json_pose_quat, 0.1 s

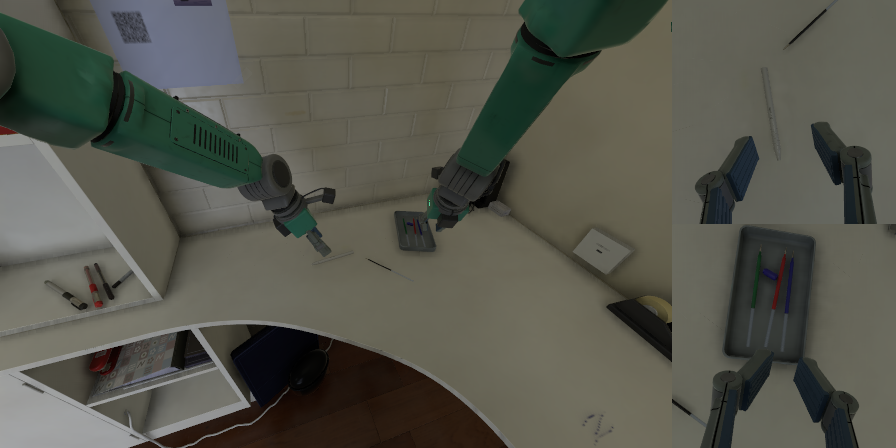R 561 -357 96, 41 -15 -90, -35 -94 0, 21. L 562 -69 90, 10 -44 -89, -98 -21 0, 47. Base. Camera 129 -19 499, 76 -15 -63, -20 -98 0
{"right": {"position": [0.561, -0.357, 0.096], "rotation": [0.039, 0.959, -0.173, 0.223], "gripper": 0.021}, "left": {"position": [0.562, -0.069, 0.090], "rotation": [0.145, 0.756, -0.612, 0.182], "gripper": 0.047}, "base": [0.000, 0.000, 0.000]}

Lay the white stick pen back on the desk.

{"right": {"position": [0.539, -0.371, 0.123], "rotation": [0.039, 0.959, -0.173, 0.222], "gripper": 0.053}, "left": {"position": [0.539, -0.056, 0.117], "rotation": [0.146, 0.756, -0.612, 0.180], "gripper": 0.075}}
